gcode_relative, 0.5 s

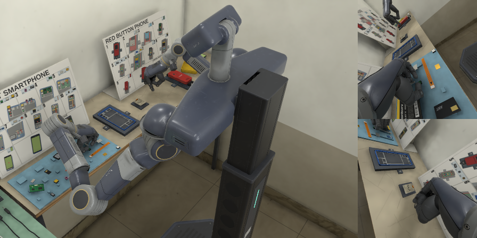R 483 -217 77, 0 0 -100, 77 63 0, 0, tips 21 45 81, 17 48 124, 6 44 74, -10 40 66, -22 39 60. L 471 188 13, 1 -5 -100, -9 99 -5, 4, tips 17 -33 106, 18 -61 107, 6 -43 75, -10 -40 66, -22 -39 60. Base. Camera -434 849 1078, 45 -62 -64, -79 -61 4

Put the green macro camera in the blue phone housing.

T2 G91 G1 X-1.5 Y0.0 Z-9.1 A0.0 B0.0 C0.0 S4.5
